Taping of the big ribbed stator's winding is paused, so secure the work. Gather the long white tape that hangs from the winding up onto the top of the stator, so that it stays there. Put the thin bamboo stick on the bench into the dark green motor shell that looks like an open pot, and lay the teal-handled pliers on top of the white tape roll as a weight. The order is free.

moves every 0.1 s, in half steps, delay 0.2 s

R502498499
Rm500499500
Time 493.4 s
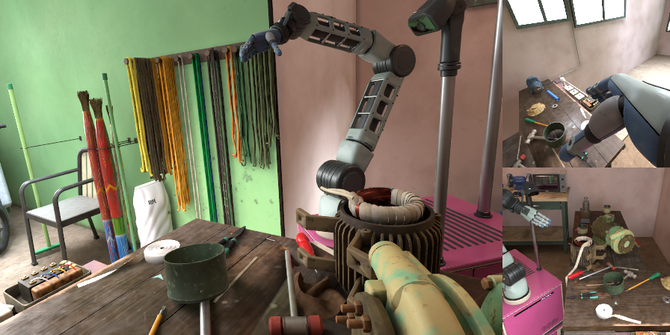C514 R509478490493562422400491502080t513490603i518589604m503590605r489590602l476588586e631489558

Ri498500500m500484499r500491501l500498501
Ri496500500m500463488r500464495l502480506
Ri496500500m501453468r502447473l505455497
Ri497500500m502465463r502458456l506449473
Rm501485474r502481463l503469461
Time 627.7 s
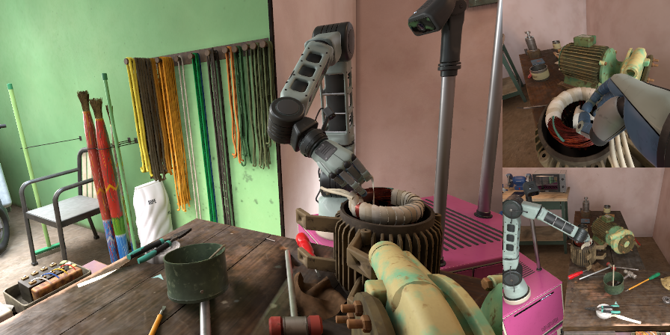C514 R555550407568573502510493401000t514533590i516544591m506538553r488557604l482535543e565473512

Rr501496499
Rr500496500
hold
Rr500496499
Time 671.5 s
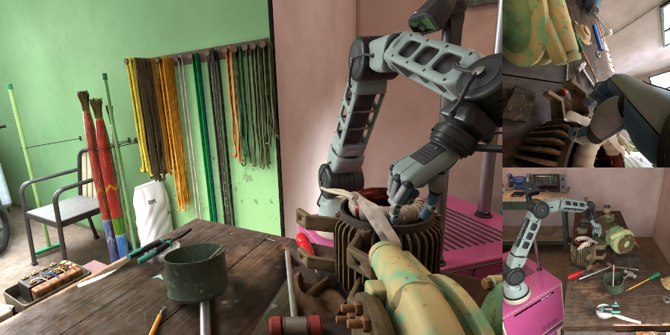C514 R558554370494597522402499478025t513513605i513565605m505536562r492534556l482533550e581489471

R486520505504502495500t500504499i500495499m500500499
R493516504t500502500i499500500m499500500
R498512504502500499500i500501500
R501510504
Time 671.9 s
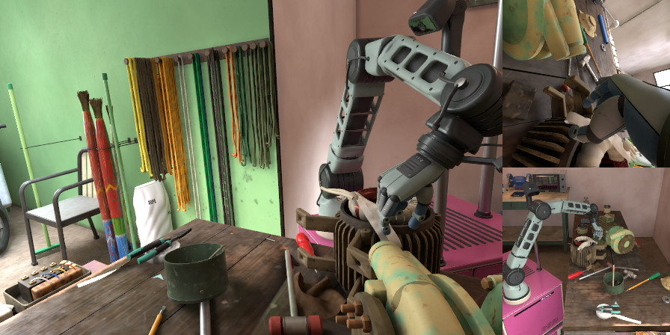C514 R555559371499597526402505480020t513516604i513561605m505536562r492534556l482533550e578490468

R501510504
R501510504
R501510504
R501510504
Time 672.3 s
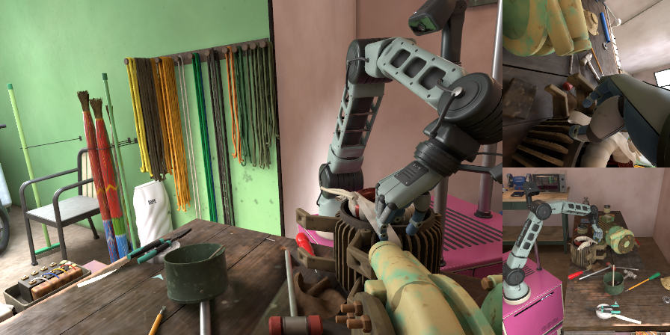C514 R555562371500596527402505480021t513516605i513563605m505536562r492534556l482533550e578491468

R502510503
R501508502
R501504502
hold
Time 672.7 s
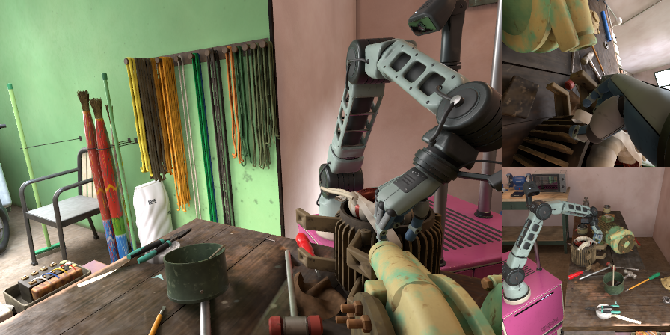C514 R555564372500596527402505480021t513516605i513563605m505536562r492534556l482533550e578491468

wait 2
R501500504t500505500i500496500m501500500
hold
R501498504t500505500i500496500
Rt500505500i500496500
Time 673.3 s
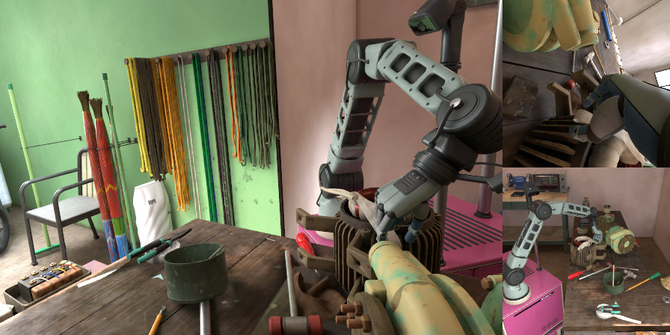C514 R555565372500596527402505480020t513517605i513562605m505536562r492534556l482533550e578491468

Rt499504500i499496500
Rt499504500i499496500
Rt500504500i500495500
Rt500505500i500495500
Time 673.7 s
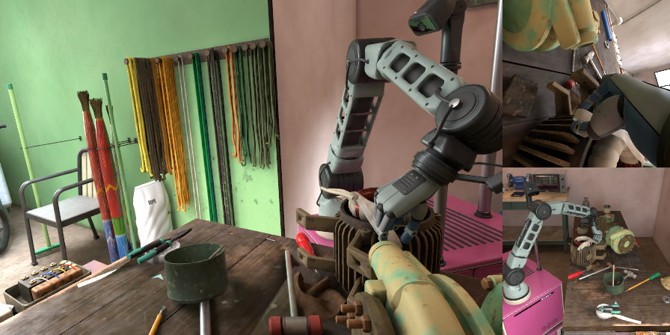C514 R555565372500596527402505480011t513523605i513557605m506536562r492534556l482533550e578491468

Rt500505500i501495500
Rt500505500i501495500
Rt500505500i501495500
Rt500505500i500495500
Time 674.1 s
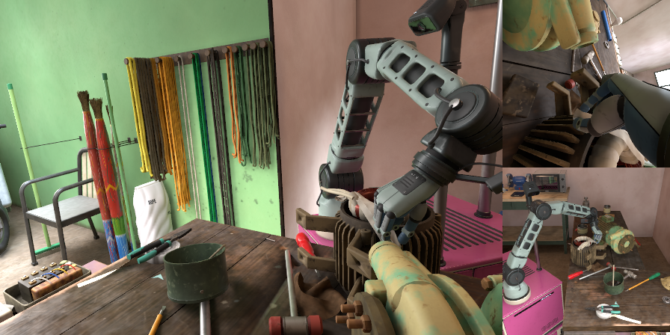C514 R555565372500596527402505480003t513528605i513551605m506536562r492534556l482533550e578491468

Rt500505500i500495500
Rt500506500i501495499
Rt500506500i501494499
Rt500507499i501493498
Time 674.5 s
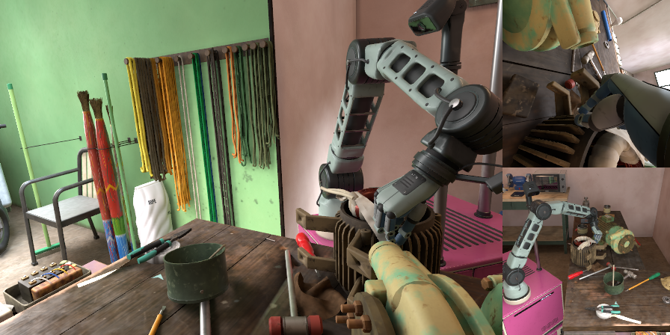C514 R555565372500596527402505480000t513534605i514546606m506536562r492534556l482533550e578491468

Ri501494498
Rt500507498i500496499
Rt501512496i501492497r500500499
R501494502t501516495i502487496m500500497r500500498l500500498
R502490499t502518494i503484494r500500497
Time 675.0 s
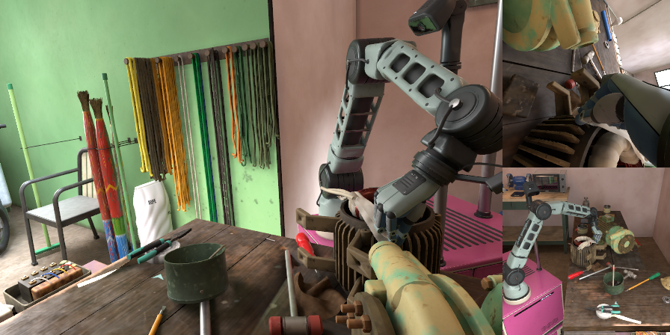C514 R555565372500596527402505480000t512535606i514546606m506537562r492534556l482533550e578491468

R502484496l500500498
R502480496m500500497r500500498l500500498
R503474493r500500498
R503468491m500500497r500500498l501500498
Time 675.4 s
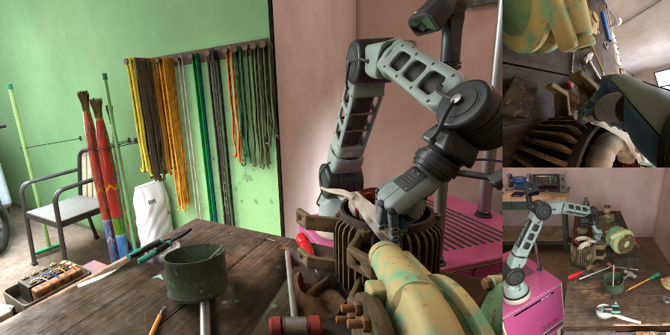C514 R555564372500596527402505480000t509538605i514544606m505538560r492533553l482533548e578491468

R504468488499500498500r500500498
R503470483r500500498l500501498
R503474479m500500497r500500498l500500498
R505478475t506497500i500502500m500498499r500501500l500501500
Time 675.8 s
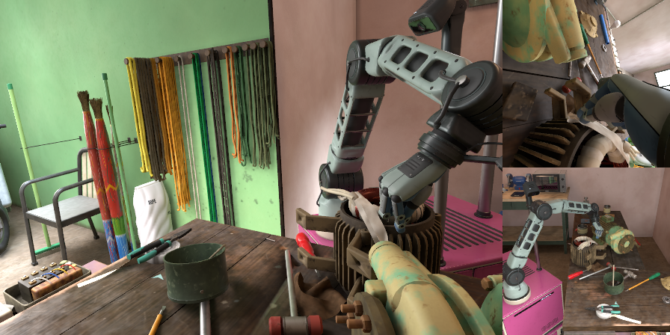C514 R555557369500596526402506480000t507540604i515540605m505540558r492533551l483533546e578491467

R505480475m500497501r500501502l500500502
R505480475m500497503r500501504l500499504
R504484478t505505499i500495499m500499502l500499503
R505488482m500500499r500500501l500500501
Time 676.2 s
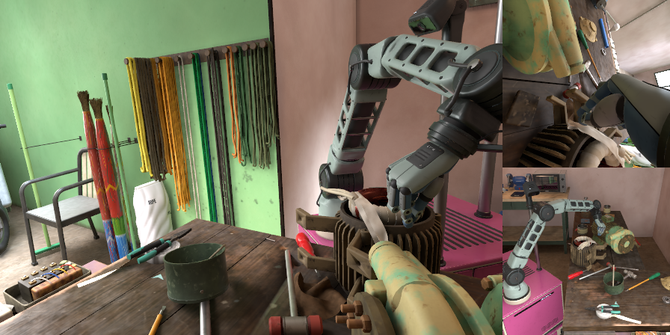C514 R556552363500596526402506480000t508536604i515542605m505537558r492534551l482534546e578494463

R503490491r500500499l500500499
R502496499t505503499i501498499
Rt505502499i501500500m500500501
Ri501499500r500500501l500500501
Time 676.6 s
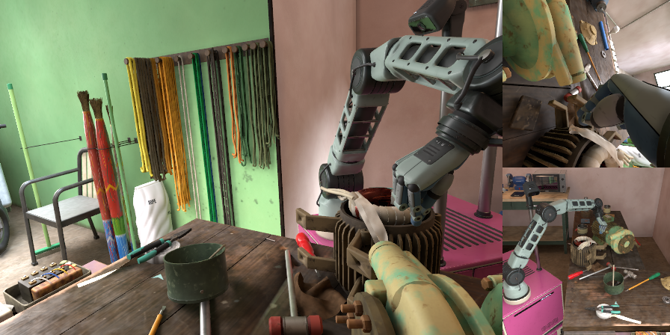C514 R557550360500596526402506480000t507537604i514541605m505537558r492534552l482533547e579497459

Rt505504498i501497499r500500501
Rt504504499i501497499m500500499r499500500l501500500
Rt503498501i500505502m500499503r500500499
Rt501484503i500520504m499500517r500501500
Rt502465502i502538502m499522540r500500501l500500501
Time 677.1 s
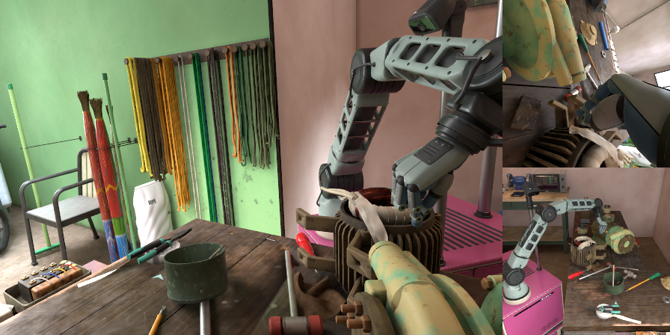C514 R557551360500596526402506480000t508537603i516541605m505537559r492534553l482533548e579497459

Rt503461500i504538499m500544541r500500502
Rt503469497i504529495m501550525
Rt502481496m501533507r500500502l500500502
Rm501516500
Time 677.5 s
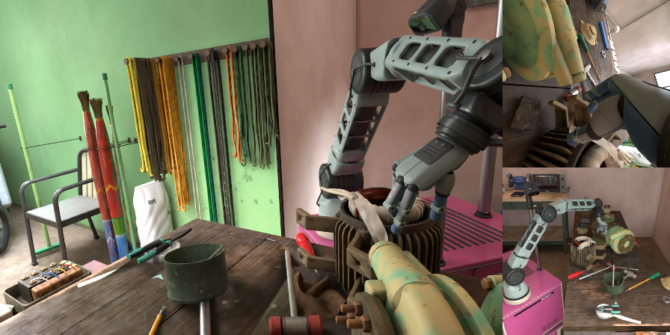C514 R557551360500596526402506480058t511502606i519579607m504565603r492534554l482533548e579497459

Rt500496499
Ri500503499m500502500
Ri500503499
Rt500509502i500497500m500496500
R499500506498504501500t500512501i500489500m500488500
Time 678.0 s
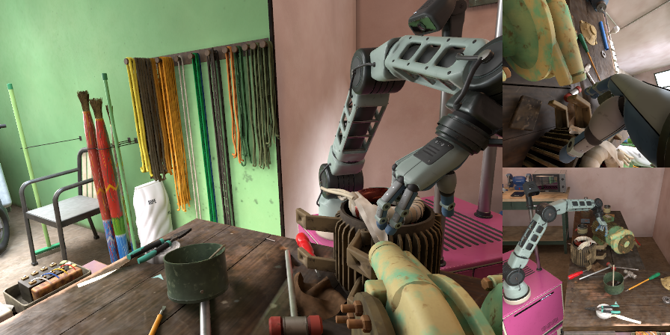C514 R557551360500596526402506480080t512489603i520587605m505590605r492534555l482533550e579497459

R497504509498508501500t500512501m500488500
R496506515500512500500t500511500i500493499m500488500
R493510519501514502500t500512500i500491499m500488500
R492510520501514502500t500512500i500488500m500488500
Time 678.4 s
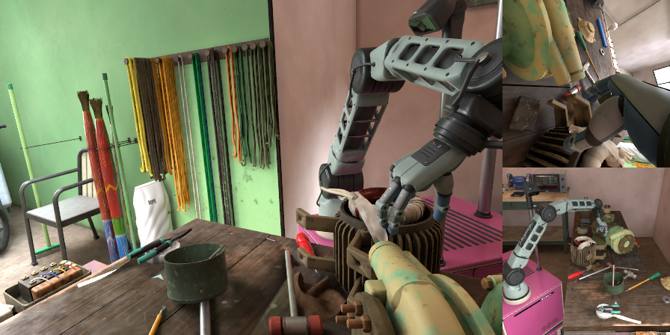C514 R556551361501597526401505484063t513501605i520576606m505578605r492534555l482533550e579497459

R492510517500514500500t500511500i500489500m500489500
R492510517500514500500t500503500i500499500m500498500
R493512519500514500500i500497500m500497500
R492514520500516500500t500500499
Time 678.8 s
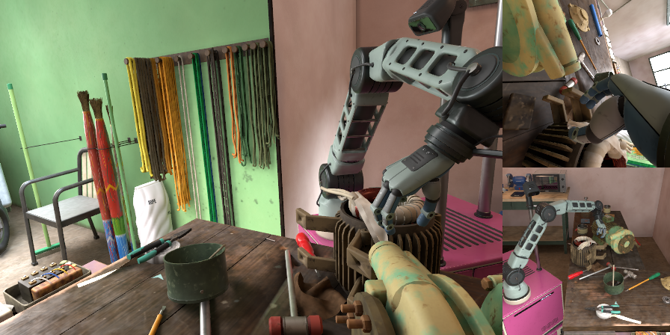C514 R554554364503597526400505495036t512515605i520564605m505564605r492534555l482533550e578496460

R492516520500516500500t500506499i500495499m500495499r500500499l500500499
R495520518500512500500t500502500i500499500m500499500r500499500l501500500
R497520517500508500500t500506500i500497500m500497500r500500499l500500499
R497516514500506500500t500499500i500501500m500501500r500500501l500500501
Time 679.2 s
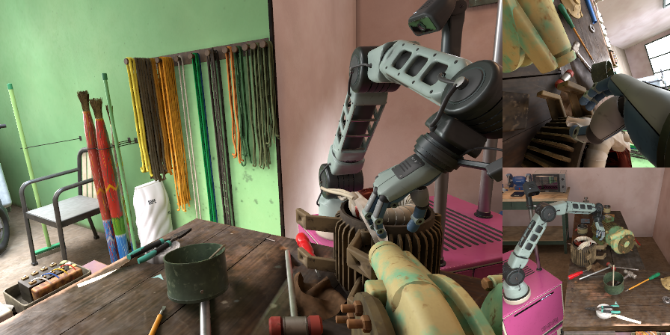C514 R552558368506597525400505506031t513517604i520561605m505561605r492534555l482533550e578496460

R500512510t500499500
R502510506
R502510506
R502508506
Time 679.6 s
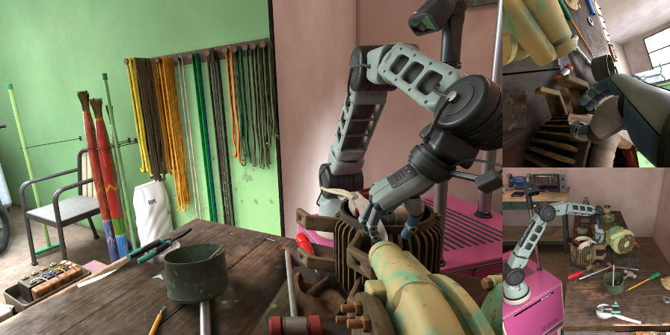C514 R552562370507597525401505510031t512518604i520562605m505562605r492534556l482533550e578496461

R502508506
R501510504
R501510504
R501508504
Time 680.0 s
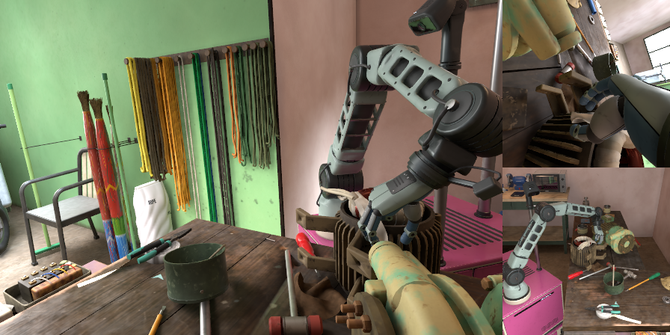C514 R552565371507596525401505510032t512517604i520562605m505562605r492534556l482533550e578495461

R503504505
R502502503
hold
hold
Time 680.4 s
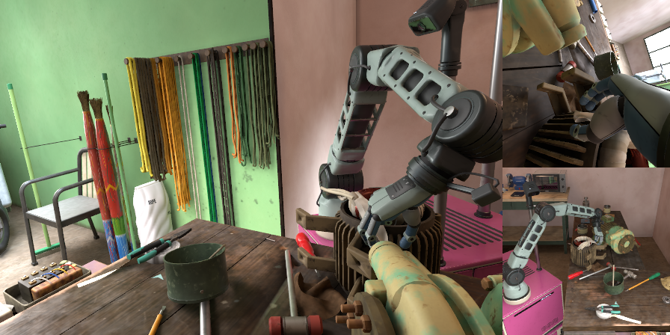C514 R552567372507596525401505509032t512517604i520562605m505562605r492534556l482533550e578495461

hold
R501500502t500504500i500496500m500495500
R501502502
R501502502t500504500i500496500
Rt500503500i500496500m500495500
Rt500503500i500496500
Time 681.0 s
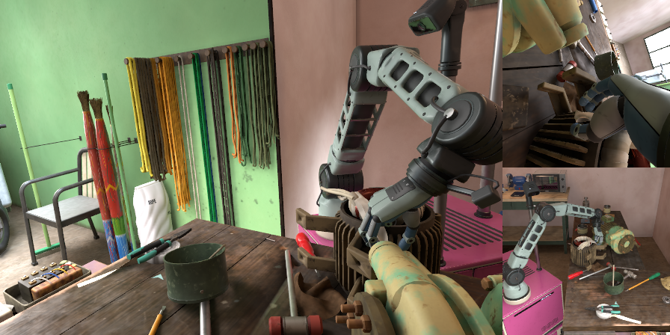C514 R552567372507596525401505509026t513520604i520559605m505558605r492534556l482533550e578495461

Rt500503500i500496500m500495500
Rt500504500i500496500m500495500
Ri500496500m500495500
Rt500503500i500496500m500495500
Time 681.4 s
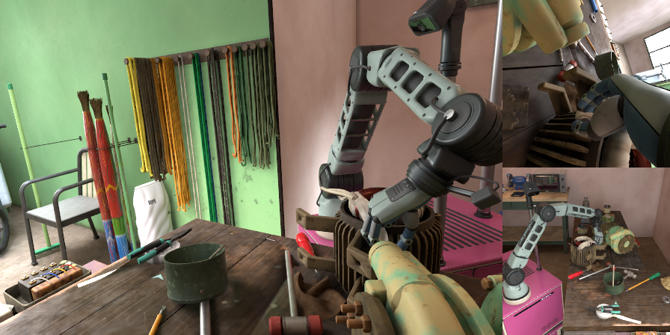C514 R552568372507596525401505509018t513523604i520554605m505553605r492534556l482533550e578495461

Rt500504500i500496500m500495500
Rt500504500i500496500m500495500
Rt500504500i500496500m500495500
Rt500504500i500496500m500495500
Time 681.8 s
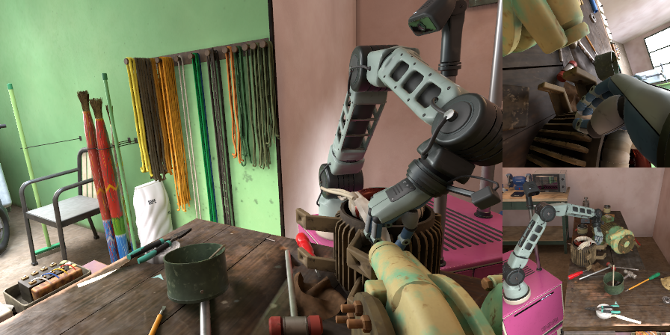C514 R552568372507596525401505509008t513527604i520550605m505547605r492534556l482533550e578495461

Rt500504500i500495500m500495500
Rt500504500i500495500m500495500
Rt500505500i500495499
Rt500506500i500495499
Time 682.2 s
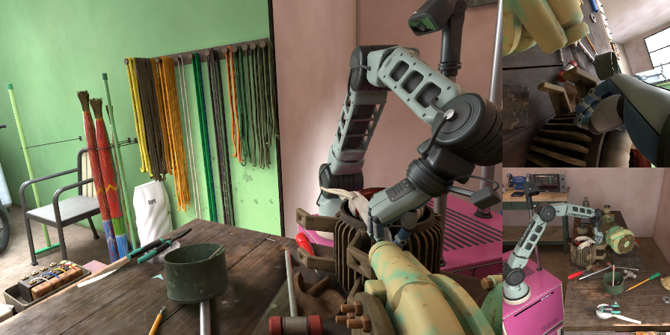C514 R552568372507596525401505509000t513532604i520545605m505541606r492534556l482533550e578495461

Rt500507500
Rt500509499
Rt500511496i498497499m499494496r500500499l500500499
Rt501520493i497492497m498491494r500500497l500500498
